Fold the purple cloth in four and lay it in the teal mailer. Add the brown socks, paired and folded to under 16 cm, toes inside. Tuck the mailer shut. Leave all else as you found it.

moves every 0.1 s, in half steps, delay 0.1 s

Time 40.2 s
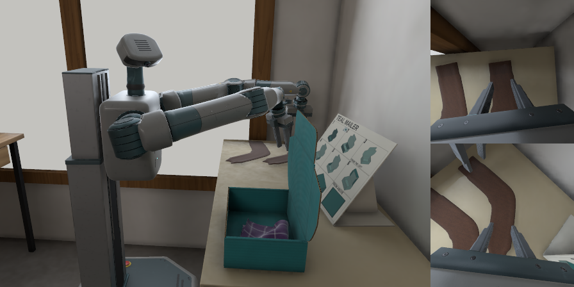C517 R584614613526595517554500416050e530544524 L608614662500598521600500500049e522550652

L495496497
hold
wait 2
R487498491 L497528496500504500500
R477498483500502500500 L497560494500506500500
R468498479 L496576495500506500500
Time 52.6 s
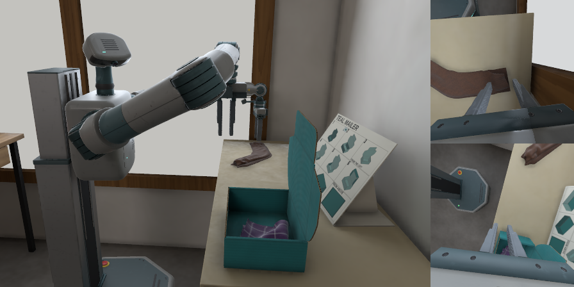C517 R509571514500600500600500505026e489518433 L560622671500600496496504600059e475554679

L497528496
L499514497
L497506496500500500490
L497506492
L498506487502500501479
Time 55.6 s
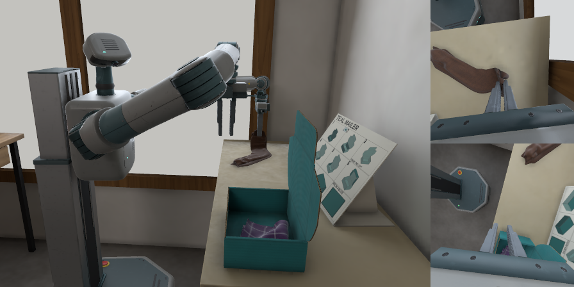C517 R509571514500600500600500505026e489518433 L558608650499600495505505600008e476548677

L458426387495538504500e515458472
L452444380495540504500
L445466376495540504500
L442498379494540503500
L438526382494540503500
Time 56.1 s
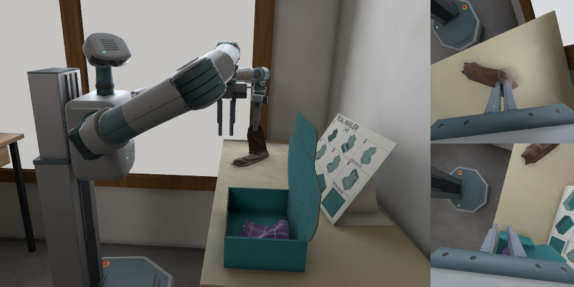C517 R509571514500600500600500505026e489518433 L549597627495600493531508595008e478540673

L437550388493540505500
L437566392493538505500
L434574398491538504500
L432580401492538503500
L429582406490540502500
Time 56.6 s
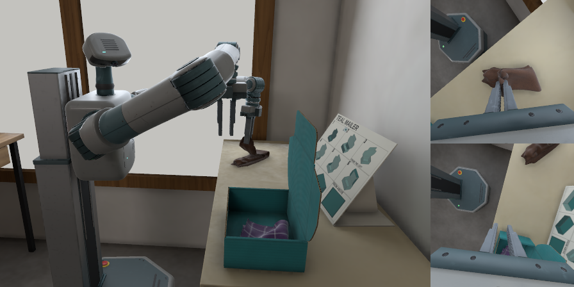C517 R509571514500600500600500505026e489518433 L537608604491599491556513582008e482545670

L429582415492538503500e523542483
L440570434492532503500e515534488
L453554453495524502522
L472530472
hold
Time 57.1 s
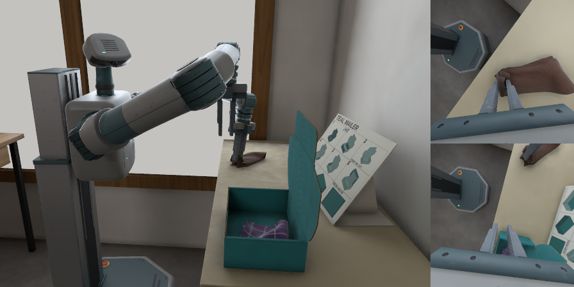C517 R509571514500600500600500505026e489518433 L525623590487599489573517567030e485552667

hold
L495500497
L485500490
L474500480
L464500470
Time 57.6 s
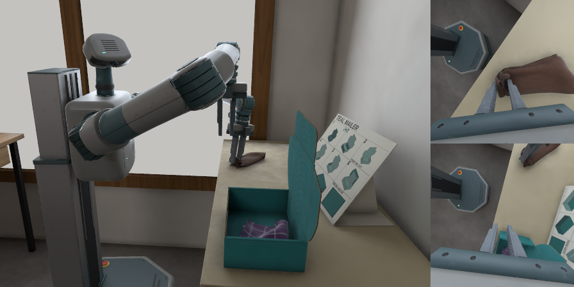C517 R509571514500600500600500505026e489518433 L523624588487599489574517566030e486553667

L460496465
L468486474
L484472487500500500512
L501452503502500496500
L515438515506500492532
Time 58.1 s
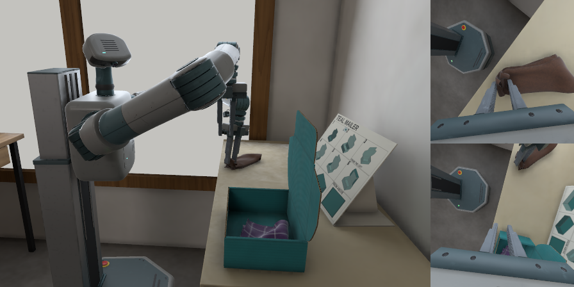C517 R509571514500600500600500505026e489518433 L518622583487599489574517566042e487552666

L540436537512500486500
L562448555516500482509
L568468560516500483500
L558488553512500486500
L536498535509500491500
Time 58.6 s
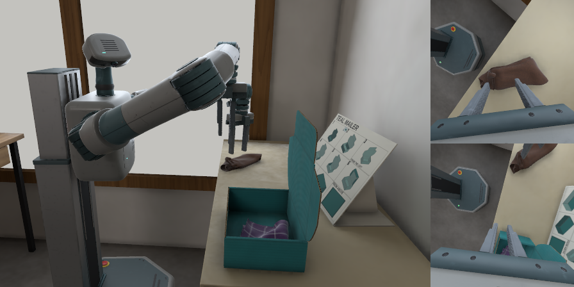C517 R509571514500600500600500505026e489518433 L528612592497600497575504566073e485545666

hold
hold
L500498500
hold
hold
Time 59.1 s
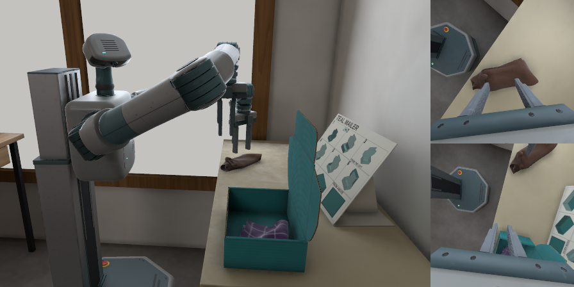C517 R509571514500600500600500505026e489518433 L531612595500600500575500567073e485545666

hold
hold
L499500502
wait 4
L498538504e503516504
L498574508e503534508
L498590508
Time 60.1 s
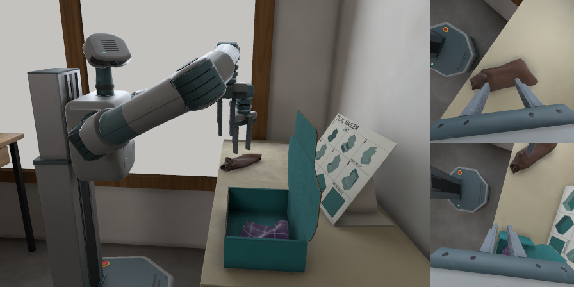C517 R509571514500600500600500505026e489518433 L531613595500600500575500567073e485545666

L499578506
L499552502
L498530499
L498516499
L497516501500502500490
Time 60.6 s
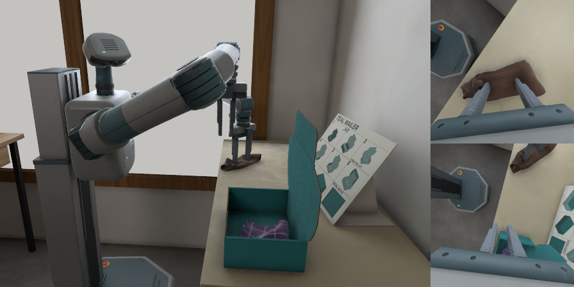C517 R509571514500600500600500505026e489518433 L531626596500600500575500567072e485552667

L501516503500502500490
L503516506500500500490
L506516510500500500490
L508516511501500498490
L508516511503500499490
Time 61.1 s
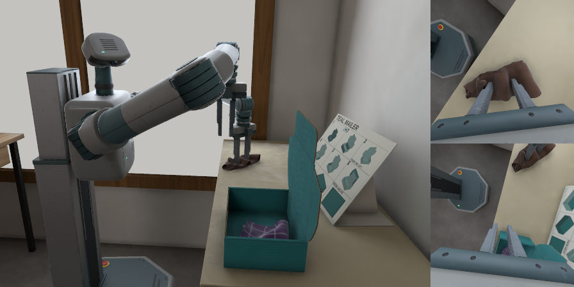C517 R509571514500600500600500505026e489518433 L532627597500600499575501566054e485552668

L510516512503500499490
L508516511502500501490
L509516514502500501490
R499498502 L509516514502500501490
L509516514503500499490
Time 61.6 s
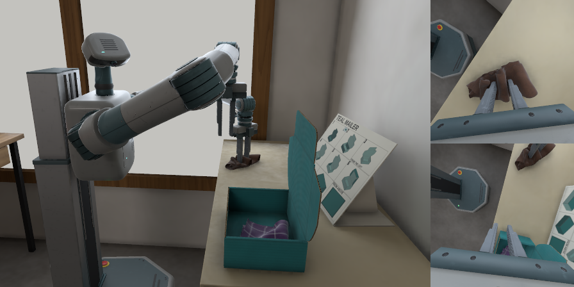C517 R509571514500600500600500505026e489518433 L534627598500600499575501566034e485552668

L504516509503500499490
L503516508501500498490
L500518504500500500490
L498518504500500500490
L496518503502500501492
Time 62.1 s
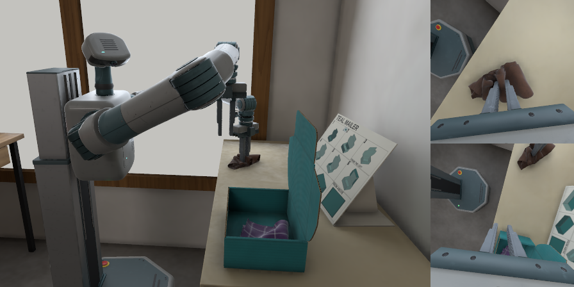C517 R509571514500600500600500505026e489518433 L535626599500600499575500566017e485552668

L496514503502500501492
L496500503502500501493
L496476503
L496436503
L497394501
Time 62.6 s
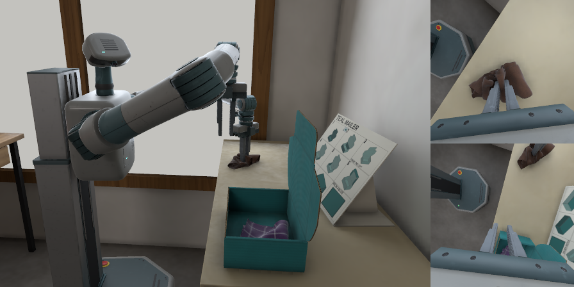C517 R509571514500600500600500505026e489518433 L535626599500600500575500566014e485552668

L496364500e492428489
L498354499
L507356499
L520360497
L544370494
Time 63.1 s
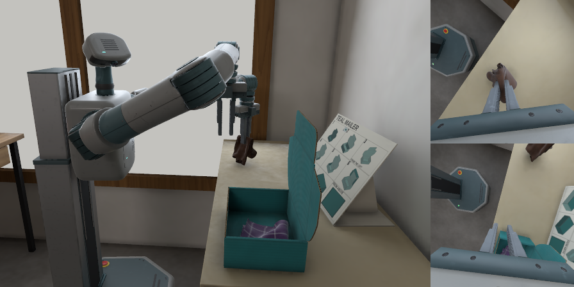C517 R509571514500600500600500505026e489518433 L535601600500600500575500566014e483539667

L566384494
L579410492
L576436493
L553464494
hold
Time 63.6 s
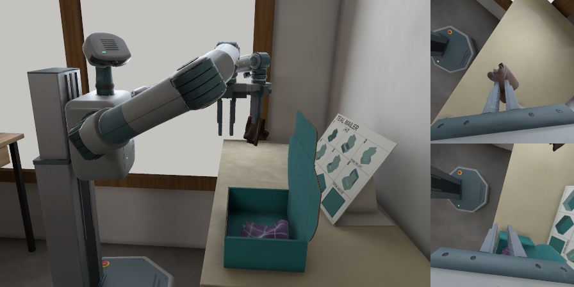C517 R509571514500600500600500505026e489518433 L548579599499600499575501566014e487530656

hold
hold
hold
hold
hold
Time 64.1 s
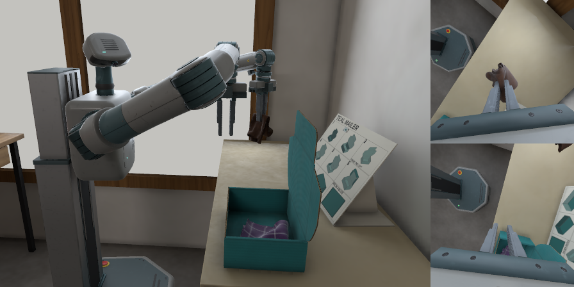C517 R509571514500600500600500505026e489518433 L551577598500600500575500566014e489529653

hold
hold
hold
hold
hold
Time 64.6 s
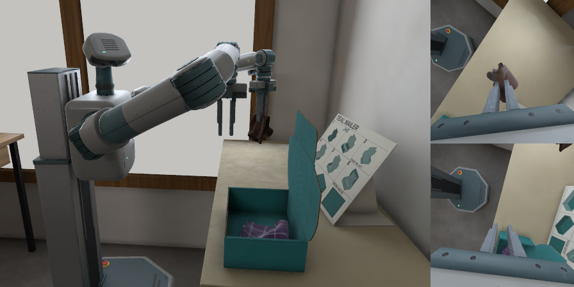C517 R509571514500600500600500505026e489518433 L552578598500600500575500566014e489529653

hold
B499495499
B497486497
B495474495
B493464493
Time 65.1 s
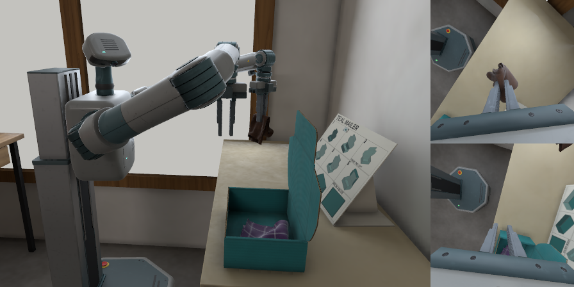C517 R509571512500600500600500504026e488518430 L552578596500600499575501566014e489529650

B491454491
B489447490
B488441489
B487437487
B487435487
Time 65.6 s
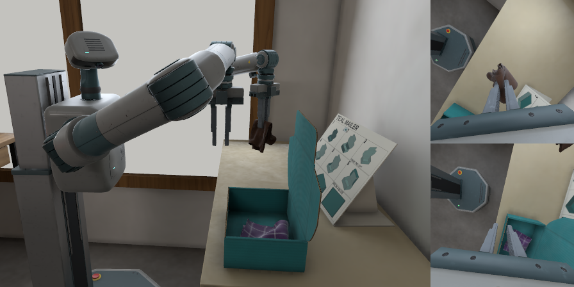C517 R504571482500600500600500501026e480518401 L549578565500600500577500563014e488529621

B487434487
B487436487
B487439487
B489445489
B491452491
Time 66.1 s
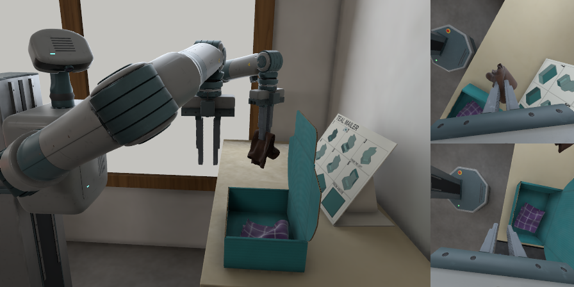C517 R495571441500600500600500496026e468518362 L544578522500600500580500560014e486529582

B492461492
B494471494
B497482496
B499492498
hold
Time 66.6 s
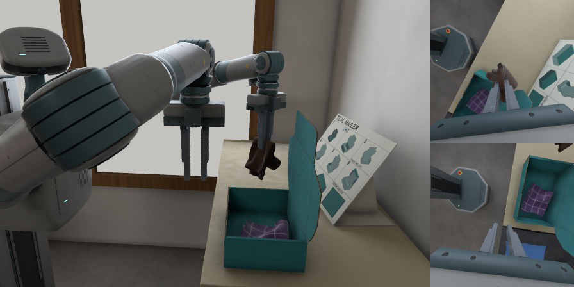C517 R489571419500600501600500493026e460518341 L540577498500600500582500557014e484529560

hold
hold
hold
hold
hold
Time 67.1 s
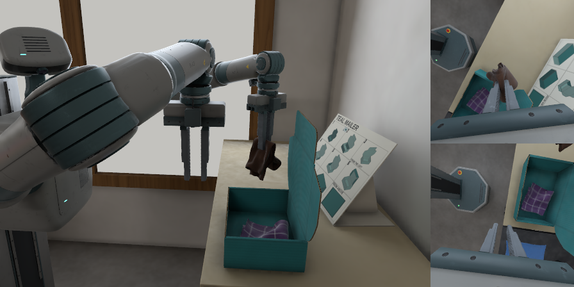C517 R489571420500600500600500493026e460518341 L540578498500600500582500557014e484529559

hold
R503496490 L493500474500484496500
R507492479 L489502444497464492500
R514488464 L484502406496442486500
R518486453 L483504382495426484500
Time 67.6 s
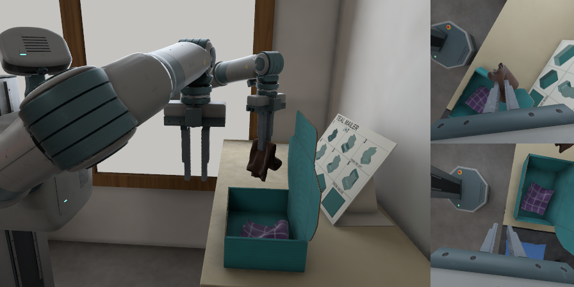C517 R489571418500600500600500493026e459518340 L540578495502600500577499563014e484528558

R521484448 L483512369492418480500
R522484446 L483530369490414481500
R523484449 L486562393485414481500
R523484449 L489594417484420483500e518518462
R523484449 L491614432487442486500e523536465
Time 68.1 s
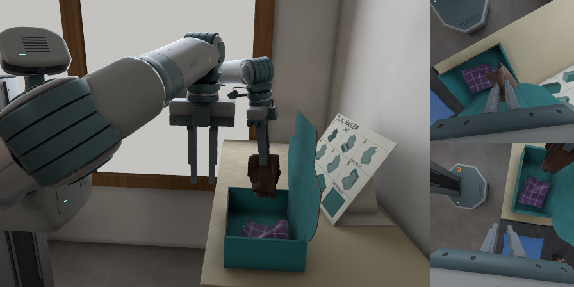C517 R494568408500600501600500493026e456520335 L537582470515599500532496595013e487525546

R523482449 L492616430
R523482449e486502484 L491610418
R523484449e481490488 L490602407
R523484447e477482488 L489596400
R523484449e479486489 L489590400
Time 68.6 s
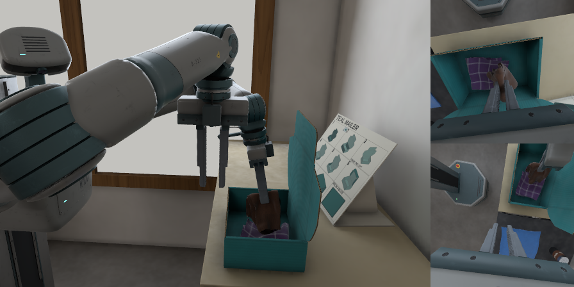C517 R499565398500600501600500493026e453521330 L536605455520598499507500600013e493533535

R518484457 L489576413
R512488468 L492558433498498499540
R507492483 L495534461
hold
R500496500
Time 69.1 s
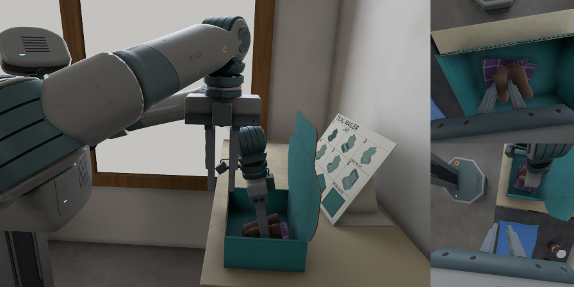C517 R503563389500600501600500493026e449520328 L535620438520598499507500600046e496542519

L496500498
L497498480
L495496461
L495488454
L494476461
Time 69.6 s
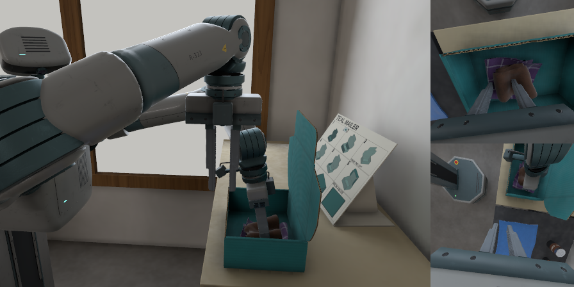C517 R503562389500600500600500493026e449520328 L535621435521598499506500600054e496542516

L497442476
R499496506 L497412492500504500500
R512494511 L497396514504516502500
R531488519 L496396534507534504500
R553484528e537484549 L494386558511554506500
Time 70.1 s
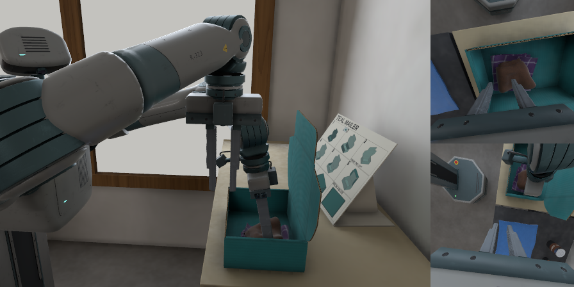C517 R504562389500600500600500493026e449519328 L534609430520598499509499600053e495537512

R567480535e539468563 L497374580513570509500
R577478538e544464575 L498366598513580509500
R580476537498500499500 L502368612512586511500
R583478535 L509380625512588511500
R584482533 L516390633512588511494
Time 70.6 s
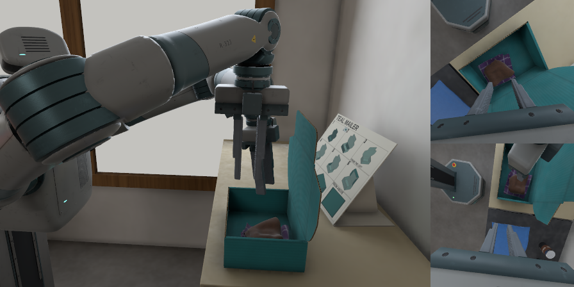C517 R517559395499600500600501493026e457514340 L534585445515599499553493584053e491526525

R588486530 L520402642512586511500
R587488528 L524410648510586512489e477476569
R588492521 L532418650508586511500e471464559
R588496517 L544426645505586512491e472462540
R585502511 L567442621504576509500e485466499
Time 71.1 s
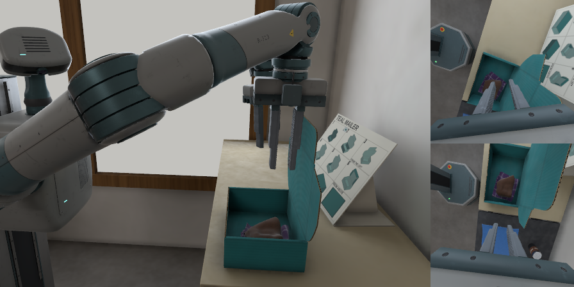C517 R535556401499600500600501493026e467514357 L539565474506600499593495537039e486521541

R580506506 L590458595503566508500e504486454
R570508501 L597478565503550506497e519502417
R558508497 L592494535e524518395
R538506497 L569504514503514499500
R520502497
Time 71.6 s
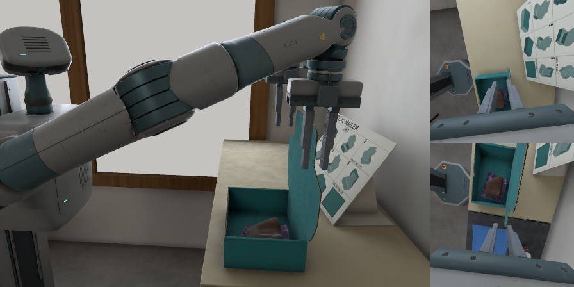C517 R551557403499600500600501493026e476517374 L556557493499600499600501495027e486517534

hold
hold
hold
R497500501
hold
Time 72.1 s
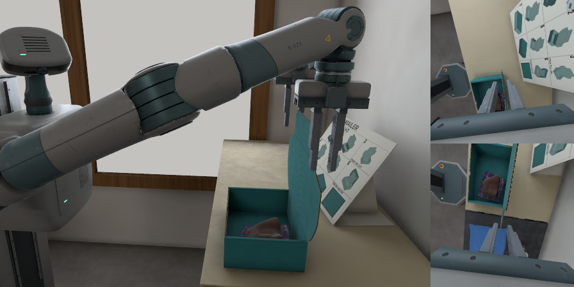C517 R554557402500600500600500493026e477518378 L561557493500600500600500493027e488518528

L498500499
R496512500 L497512501
R495534502 L497536501
R497558501 L497558501
R497572501e506532467 L498572499
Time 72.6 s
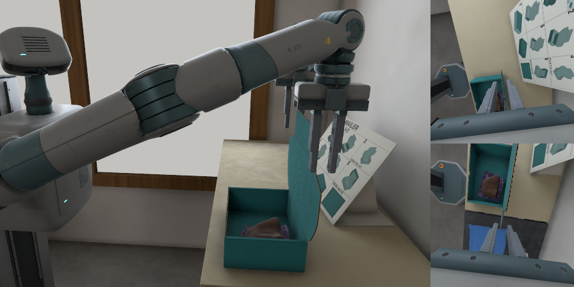C517 R554559402500600500600500493026e477519377 L561559493500600500600500493027e488519529

R497566501 L498566499
R496548500 L496548500
R493526501502502501497 L495526502500498500497
R494510499500506500500 L493512501500496500500
R493502501500508500477 L493504501500492500477
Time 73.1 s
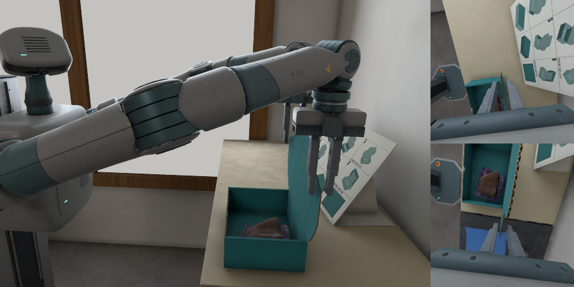C517 R554571402500600500600500493023e478523370 L561571493500600500600500493024e489525535

R493500501500512500500 L493500501500488500500
R490498502500516500500 L491498500500484500500
R490498502500520500500 L488498501500480500500
R486498502501528498500 L487498500500472500500
R482498504501538498500 L480498499500462500500
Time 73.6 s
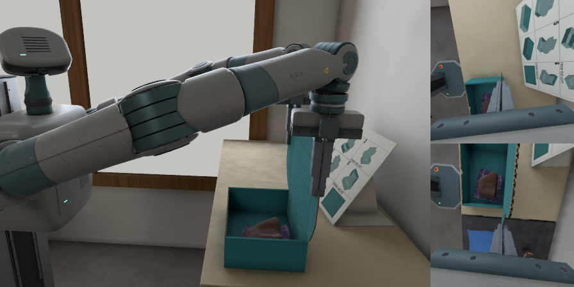C517 R553572403500600500599500484002e477523369 L560572493500600500600500502002e489525537

R476498508501552498500 L475498496500448500500
R471498512500568500500e490490488 L468498492500432500500
R468498517500580500500e488486489 L465498489500420500500
R467498523502588501500e489482494 L464498483500414500500
R465500527501590498500e489482492 L462500478498410499500
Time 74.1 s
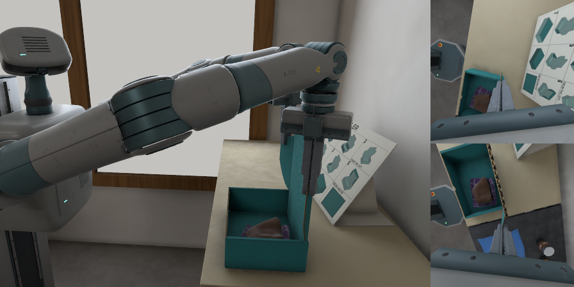C517 R549572404500600499586500449002e475521365 L555572492500600500592500539002e487523541

R464500533503592495500e484478487 L459500474497408496500
R461504536504590488500e478476477 L457504471496410491500
R460506538504586484500e470474471 L455506470494414486500
R455512538506580476500e464472461 L451512469492418477500
R452518536508574468500e456468454 L445518471488424471500
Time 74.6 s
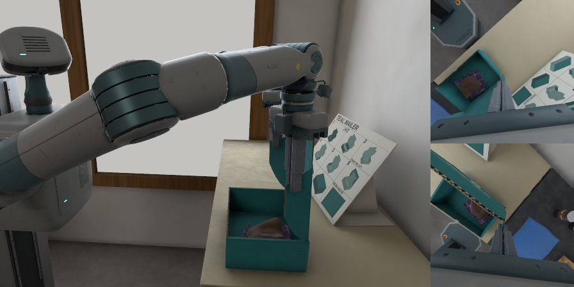C517 R542572410505600499539497408002e470516360 L548572487506600500552497586002e484518547

R447526533510566460500e448466448 L441526474484432462500
R443532531512558452500 L437532478480442456500e456470563
R441540526512546447500 L437540483481454450500
R440546520511534445500 L438548490482468448500
R441554514507522443500 L442556494484480444500
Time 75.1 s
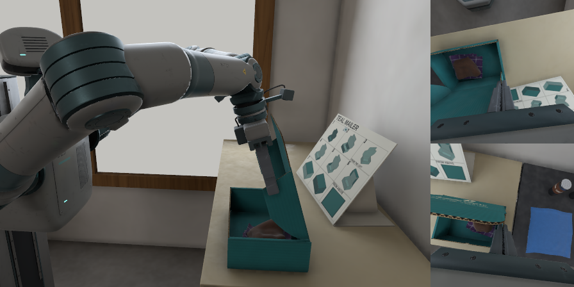C517 R532578416534594497493499400002e459508350 L537578482534594498506499600002e475512559

R445562510503510443500 L446562499489490444500
R452564506498504443500 L452566502491496443500
R457564505498502444500 L458566503493498444500
R466560505497502449500 L465562502495498450500
R475552505500500457500 L472554501494498456500e549554467
